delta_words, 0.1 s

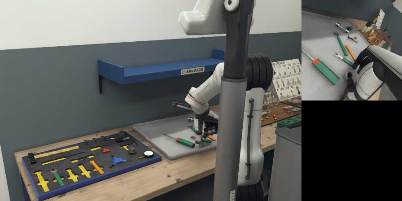R 248 581 1240, 1 100 3, 55 -3 84, 21, tips 24 37 154, 24 97 156, 9 62 105, -14 57 94, -31 55 84. Base. Camera 1436, 0 29 96, 100 1 0

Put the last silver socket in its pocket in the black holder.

R left 1 down 1 open 1t500500501i500499500m500500500r500500500l500500500 B500500500
